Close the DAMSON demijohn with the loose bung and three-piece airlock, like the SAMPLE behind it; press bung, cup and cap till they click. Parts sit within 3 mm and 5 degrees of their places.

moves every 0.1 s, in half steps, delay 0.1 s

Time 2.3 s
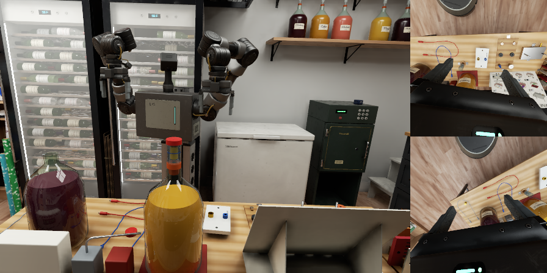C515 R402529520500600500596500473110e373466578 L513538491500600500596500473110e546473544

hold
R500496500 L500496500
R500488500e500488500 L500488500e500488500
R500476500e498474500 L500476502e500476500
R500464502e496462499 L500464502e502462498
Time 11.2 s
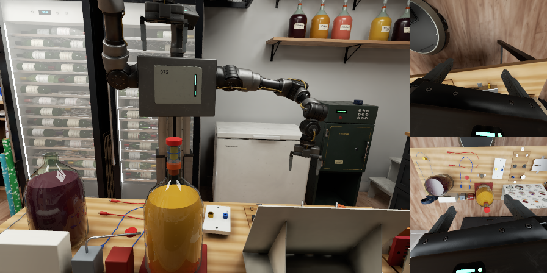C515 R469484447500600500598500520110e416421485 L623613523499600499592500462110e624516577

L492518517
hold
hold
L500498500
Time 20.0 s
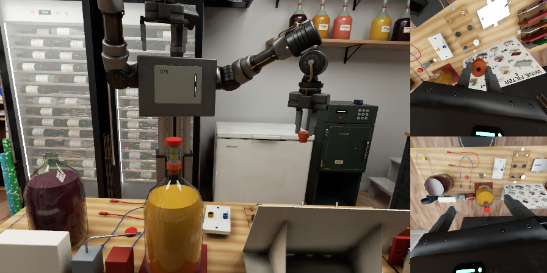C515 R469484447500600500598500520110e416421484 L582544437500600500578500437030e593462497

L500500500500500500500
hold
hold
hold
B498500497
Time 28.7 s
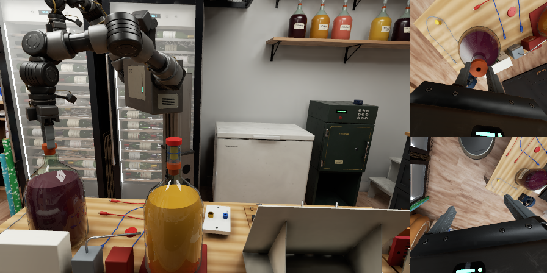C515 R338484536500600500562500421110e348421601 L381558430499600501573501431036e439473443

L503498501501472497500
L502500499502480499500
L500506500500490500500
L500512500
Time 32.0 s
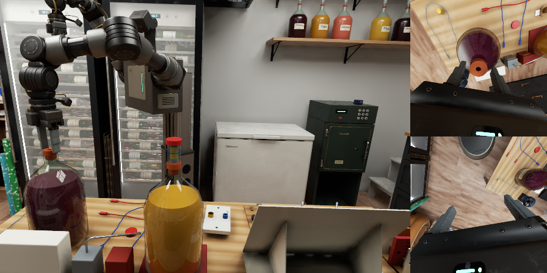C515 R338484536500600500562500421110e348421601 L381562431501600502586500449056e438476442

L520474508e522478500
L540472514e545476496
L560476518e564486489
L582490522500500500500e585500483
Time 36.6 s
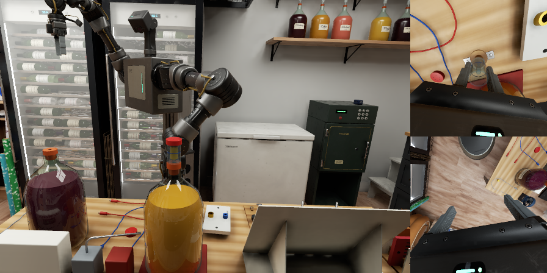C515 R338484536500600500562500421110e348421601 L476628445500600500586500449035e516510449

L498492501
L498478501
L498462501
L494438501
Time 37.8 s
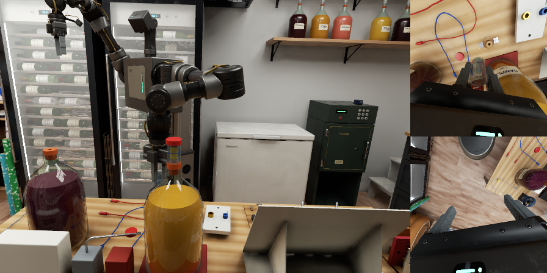C515 R338484536500600500562500421110e348421601 L462591443499600500585501448035e519505452

Re498500501 L461468497e463478478
L474480497e473476486
L475478494
L478480495
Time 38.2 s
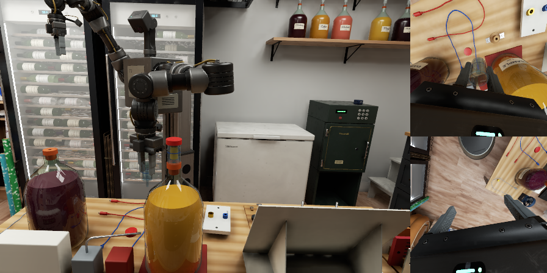C515 R338484536500600500562500421110e348421601 L453583442500600500585500447035e511502446

L477482498
L474482497
L457470494e459468484
L433452490498502501500e434450479
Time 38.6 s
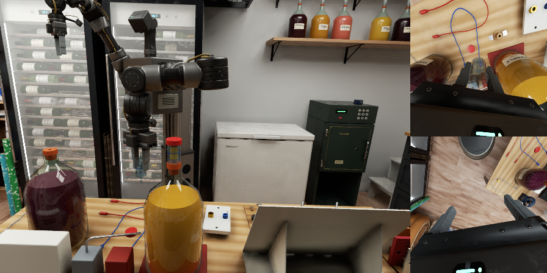C515 R338484536500600500562500421110e348421601 L448579441500600500585500447035e506499444

L414440488e418436478
L408438489500502500500e412432483
L405436488e413424491
L407436487e412428498
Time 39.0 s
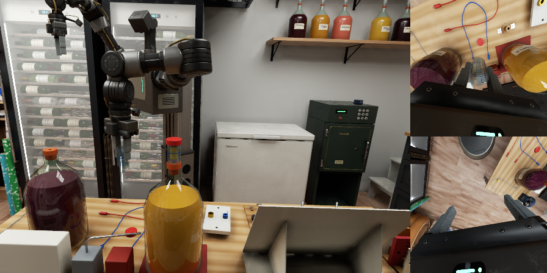C515 R338484536500600500562500421110e348421601 L432568439500600500584500446035e490486439

L410438488500502500500e413436504
L412440489e415434512
L410438488e413438518
L407436487500502500500e412446520
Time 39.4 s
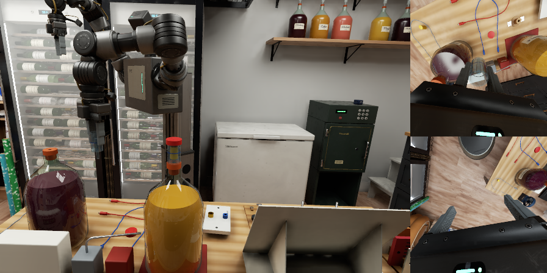C515 R338484536500600500562500421110e348421601 L413555436500600500584500446035e472472440

L405440488e411458523
L407446487498502501500e412466525
L414458488e417474527
L429476490
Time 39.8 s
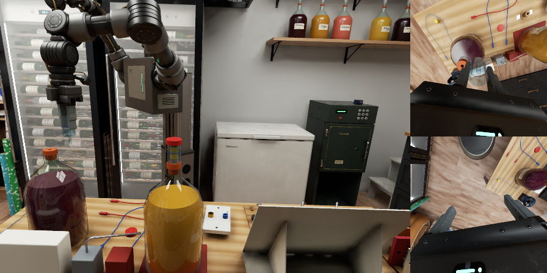C515 R338484537500600500562500421110e348421601 L394542432500600500583500445035e452462444

L447496492501502502500
L464508495
L480512496
L495510498
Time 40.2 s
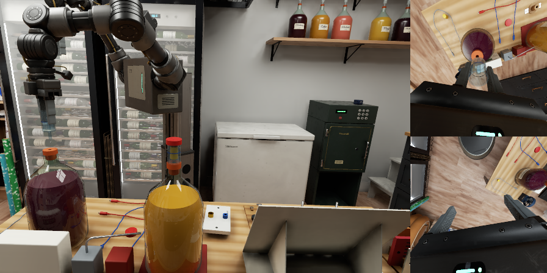C515 R338484537500600500562500421110e348421601 L381540431500600500583500444035e440461448

L500504500
hold
hold
hold
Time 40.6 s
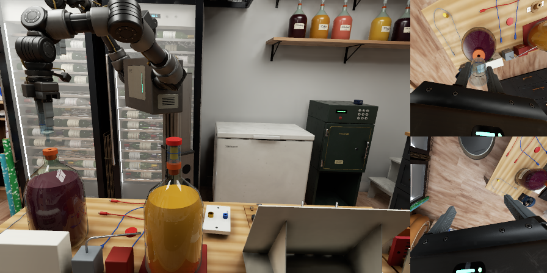C515 R338484536500600500562500421110e348421601 L381542430500600500583501444035e439462447

hold
L503512501
L504524503
L503530501
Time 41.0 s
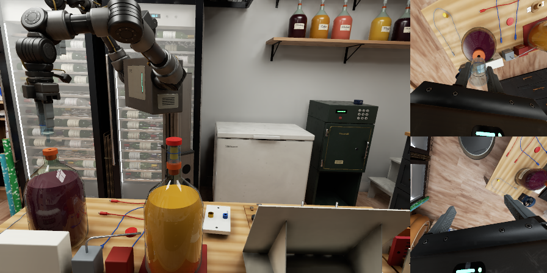C515 R338484536500600500562500421110e348421601 L381543431500600500583500444035e439463447

L502528499
L500524500
L499516503
L499508503
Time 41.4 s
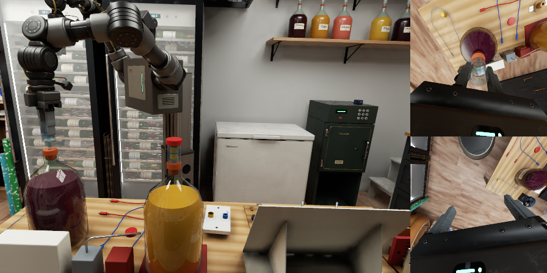C515 R338484536500600500562500421110e348421601 L381549431500600500583501444035e440466445

hold
hold
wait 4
L501512502
L501524502
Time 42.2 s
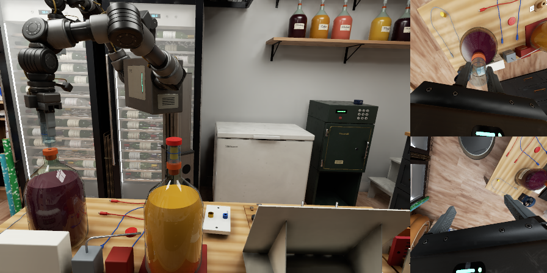C515 R338484536500600500562500421110e348421601 L381549431500600500583500444035e440467445

L500530500
L500530500
L500526500e495508498
L501520502
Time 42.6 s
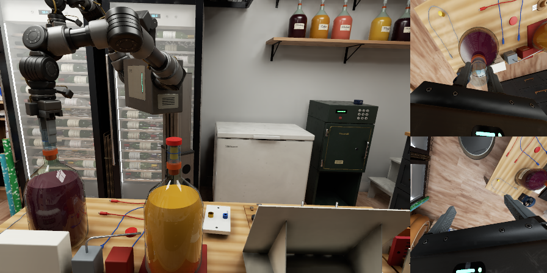C515 R338484536500600500562500421110e348421601 L381555431500600500583500444035e439470444

L501522502
hold
hold
L501508502502500499500
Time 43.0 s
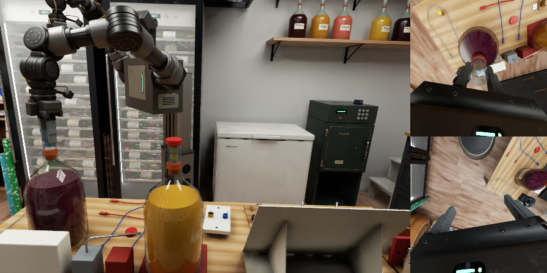C515 R338484537500600500562500421110e348421601 L381555431500600499583500444035e439469444

L501496502
L501494502
hold
hold
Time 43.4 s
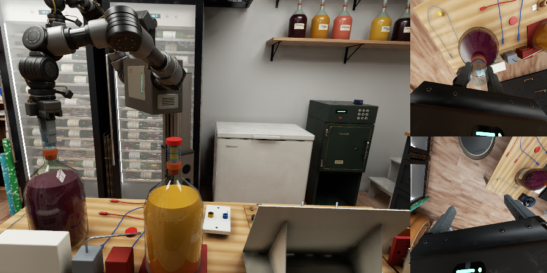C515 R338484536500600500562500421110e348421601 L381555431500600500583500444035e439469444

hold
L499494503500500500517
hold
hold
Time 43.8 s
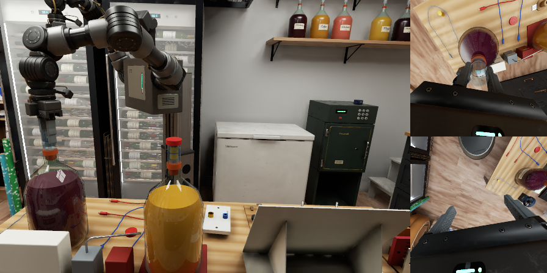C515 R338484536500600500562500421110e348421601 L381555431500600500583500444035e439469444

hold
hold
hold
hold
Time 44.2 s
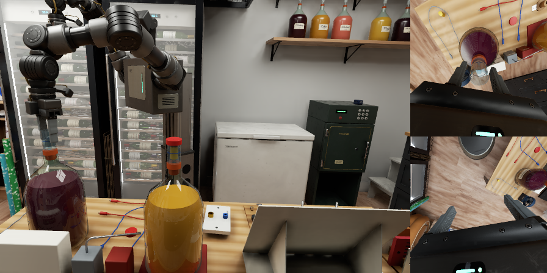C515 R338484537500600500562500421110e348421601 L381554431500600500583500444052e439469445

L502498499
L502492499
L501478502
L499462503
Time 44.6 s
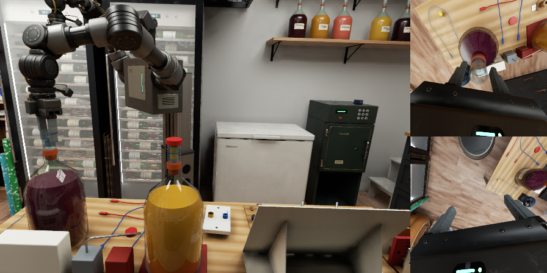C515 R338484536500600500562500421110e348421601 L381553431500600500583500444052e439468445

L496442506
L493428512
L485432525500502500500e489452528
L475444541500506500497e480446536
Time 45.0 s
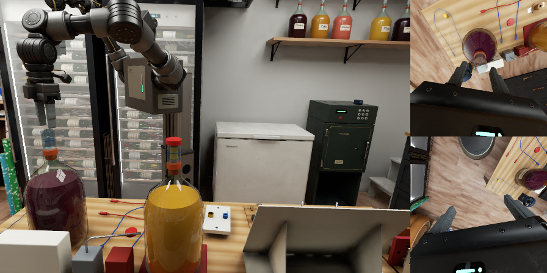C515 R338484536500600500562500421110e348421601 L380541432500600500583500444052e439463447

L464472560500508500500e471464532
L456504570500510500500
L454538571500512500500
L455560568500514500500
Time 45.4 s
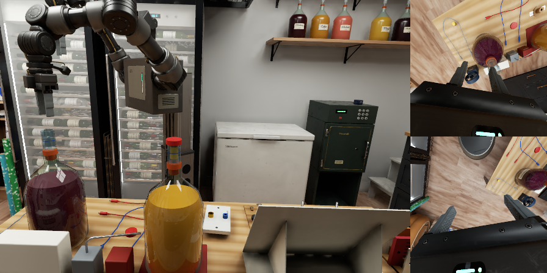C515 R338484537500600500562500421110e348421601 L372537445500600500579500439049e434456453

L461576561502514499500
L464584558502514499500e450542502
L466588554500514500497e451544504
L468592553501514502500e452556501
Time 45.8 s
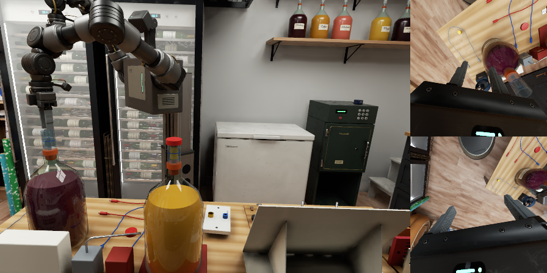C515 R338484536500600500562500421110e348421601 L363553457501600500572500431049e423463453

L471592550501514502500e453568500
L472594547500514500500e453580500
L471596545500514500500e453578507
L473594544501514502500
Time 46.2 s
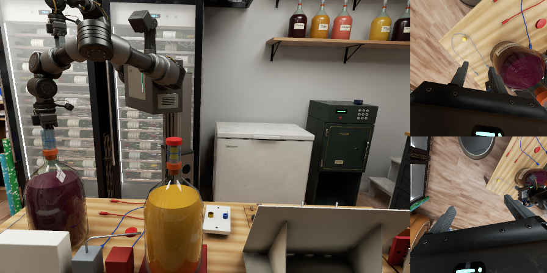C515 R338484537500600500562500421110e348421601 L357573468501600500565500424046e413477454

L473596544499514503500
L474596544498514501500
L475598541500514500500
Re499500498 L477598536500512500500e466586526
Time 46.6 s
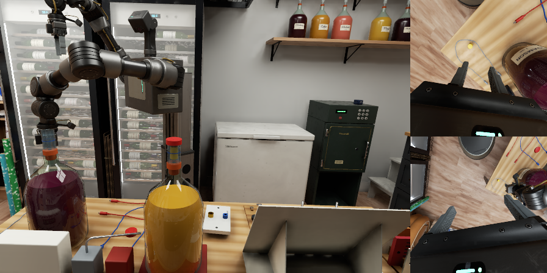C515 R338484537500600500562500421110e348421601 L351594477501600500557499418046e402492458

L481600529501512502500e472586525
L485602525499512503500
L491596518498510501500
L493586512498508501500
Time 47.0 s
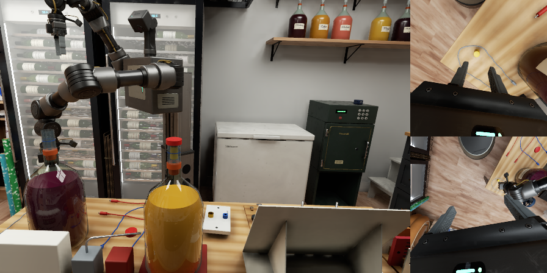C515 R338484536500600500562500421110e347421601 L347615483500600500549500413046e396509464

L496566506
L499548503501502502500e502546508
L499528498e505532502
L501514497
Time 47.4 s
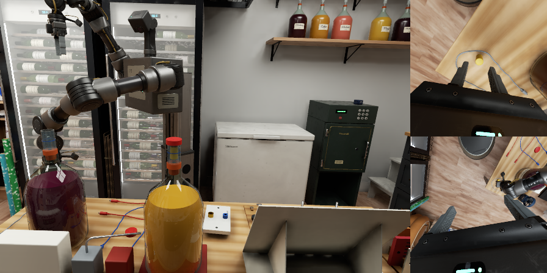C515 R338484537500600500562500421110e347421601 L346628484500600500547500412046e394521469

hold
hold
hold
hold
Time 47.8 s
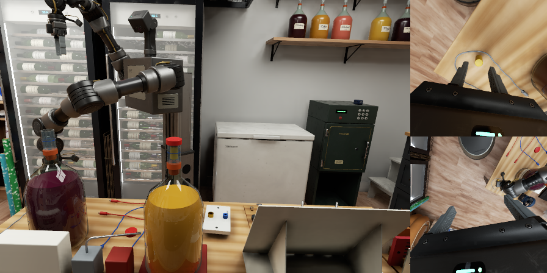C515 R338484536500600500562500421110e348421601 L347629484500600500547500412046e394523469

hold
hold
hold
L501516502500500500488
L501534502
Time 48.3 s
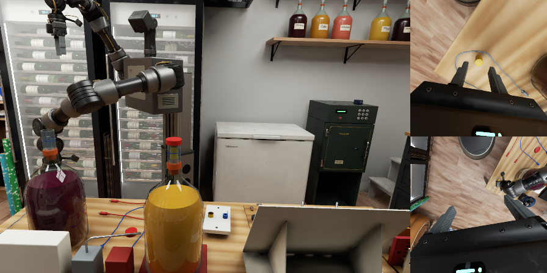C515 R338484536500600500562500421110e347421601 L347629484500600500547500412046e394523469

L501538502
L500528500
L500516500
hold
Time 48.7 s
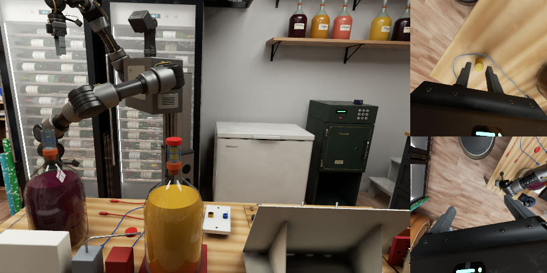C515 R338484536500600500562500421110e348421601 L347635484500600500547500412034e394528471

L500500500
L501500502500500500482
hold
hold
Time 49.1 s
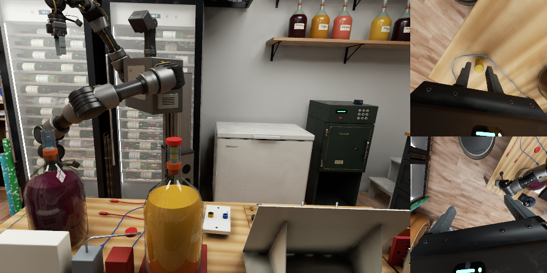C515 R338484537500600500562500421110e347421601 L347636484500600500547500412031e394529471

hold
hold
L500500500500500500494
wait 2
L500496500
L500492500
L499476498
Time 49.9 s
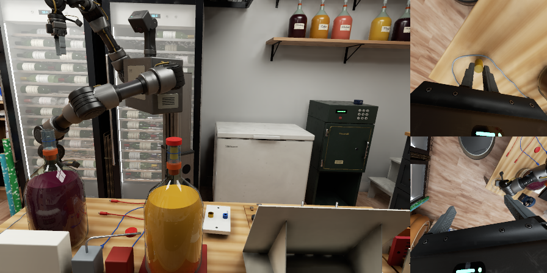C515 R338484536500600500562500421110e347421601 L347636484500600500547500412020e394529471

L502460499
L503438496
L505418496e507438472
L506402490e510422471
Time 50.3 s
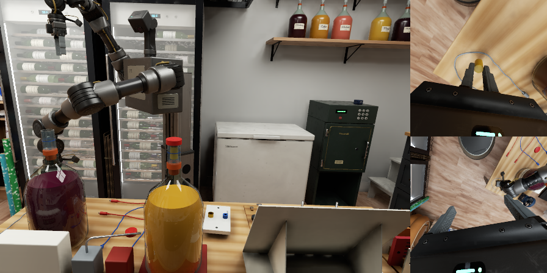C515 R338484536500600500562500421110e347421601 L347628484500600500547500412020e395523468

L509392487
L514390478
L518392473
L520394468
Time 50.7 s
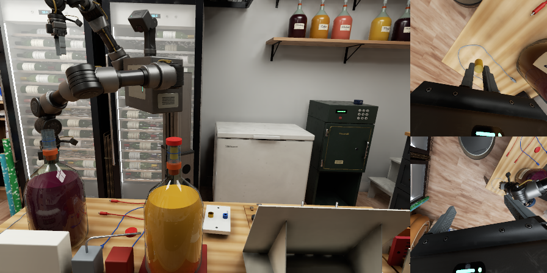C515 R338484537500600500562500421110e347421601 L349606481499600500547500412020e399507461

L523394464e534420474
L526398461
L526396458
L527400456e543426484
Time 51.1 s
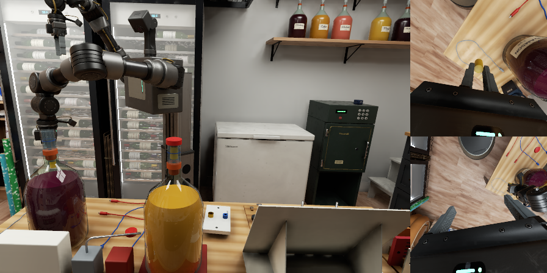C515 R338484536500600500562500421110e347421601 L353584473499600500547500412020e407491455

L528398453e545414492
L528400453e545416496
L529402455e546416502
L529402450e547422506
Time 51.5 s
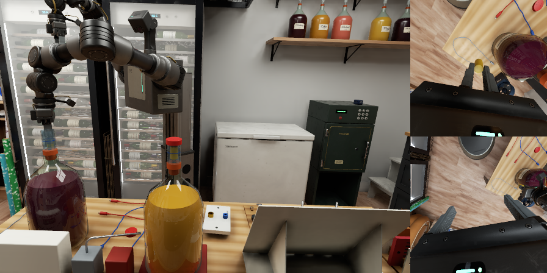C515 R338484536500600500562500421110e347421601 L359563464500600500547500412020e417475452

L531404449e546432507
L536406445e546430513
L537412440e545436514
L541426433
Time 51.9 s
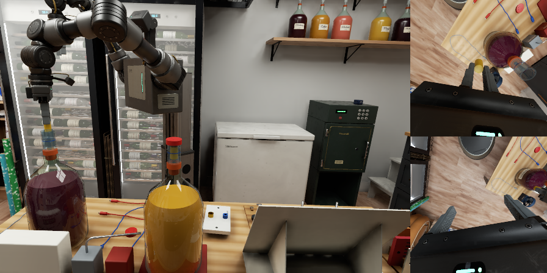C515 R338484536500600500562500421110e347421601 L366543454500600500547500412020e427459454

L545440427
L545462427
L539484434
L530502448
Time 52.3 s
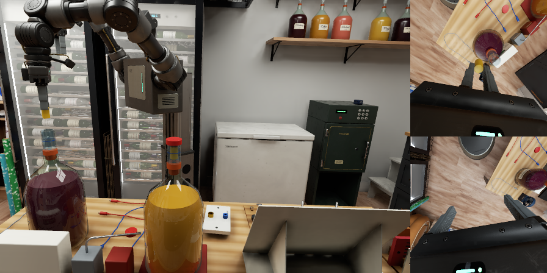C515 R338484537500600500562500421110e347421601 L375530439500600501547501412020e436453454

L522510463
L511510481
L504506494
hold
